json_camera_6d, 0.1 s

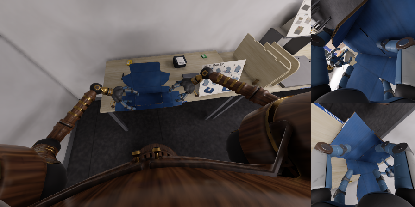R 165 -83 885, -64 43 64, -76 -24 -60, 99, tips 0 -60 179, 60 0 179, 0 59 179, -60 0 179. L -185 -48 883, 81 20 56, -58 45 68, 103, tips 0 63 177, 97 3 177, 0 -59 179, -99 1 179. Base. Camera 811, 0 -49 -87
{"right": {"position": [0.165, -0.083, 0.885], "rotation": [0.106, 0.872, -0.478, -0.762, -0.238, -0.603], "gripper": 0.099, "thumb": [0.000, -0.060, 0.179], "index": [0.060, 0.000, 0.179], "middle": [0.000, 0.059, 0.179], "ring": [-0.060, 0.000, 0.179]}, "left": {"position": [-0.185, -0.048, 0.883], "rotation": [0.115, 0.874, -0.473, -0.581, 0.445, 0.682], "gripper": 0.103, "thumb": [0.000, 0.063, 0.177], "index": [0.097, 0.003, 0.177], "middle": [0.000, -0.059, 0.179], "ring": [-0.099, 0.001, 0.179]}, "base": [0.000, 0.000, 0.000]}

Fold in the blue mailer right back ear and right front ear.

{"right": {"position": [0.165, -0.083, 0.886], "rotation": [0.106, 0.872, -0.478, -0.762, -0.238, -0.602], "gripper": 0.115, "thumb": [0.000, -0.060, 0.179], "index": [0.077, 0.000, 0.180], "middle": [0.000, 0.076, 0.180], "ring": [-0.077, 0.000, 0.180]}, "left": {"position": [-0.184, -0.045, 0.889], "rotation": [0.103, 0.879, -0.466, -0.572, 0.436, 0.695], "gripper": 0.130, "thumb": [0.000, 0.091, 0.178], "index": [0.095, 0.003, 0.178], "middle": [0.000, -0.060, 0.179], "ring": [-0.095, -0.003, 0.180]}, "base": [0.000, 0.000, 0.000]}
